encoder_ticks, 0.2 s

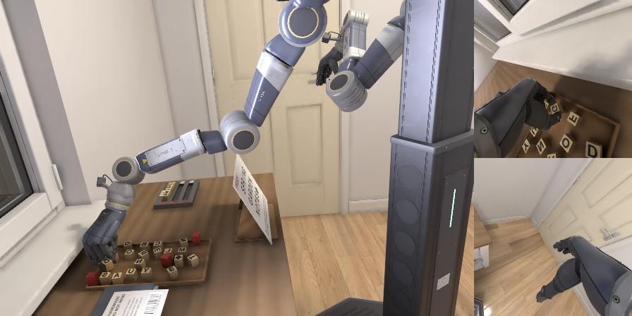R joints -66 50 71 128 -37 -98 -36, 422 -165 334, 0 0 -100, 100 0 0, 96, tips 15 -12 123, 21 106 124, 4 106 125, -13 107 122, -28 104 102. L joints 56 38 24 39 -48 -52 61, 240 735 40, 0 0 -100, 44 -90 0, 7, tips 15 -31 124, 15 -61 125, 7 -45 63, -10 -42 56, -22 -41 51. Torso joints 687. Base. Camera -587 724 550, 85 -40 -34, -46 -88 -10
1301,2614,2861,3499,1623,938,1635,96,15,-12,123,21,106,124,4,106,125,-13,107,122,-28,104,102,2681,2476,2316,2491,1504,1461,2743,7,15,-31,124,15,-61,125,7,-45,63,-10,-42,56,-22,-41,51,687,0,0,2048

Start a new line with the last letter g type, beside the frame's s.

1302,2614,2861,3499,1624,938,1635,96,15,-12,123,21,106,124,4,106,125,-13,107,122,-28,104,102,2686,2478,2312,2470,1495,1474,2757,0,16,-41,121,17,-51,122,7,-45,63,-11,-42,56,-21,-41,51,687,0,0,2048
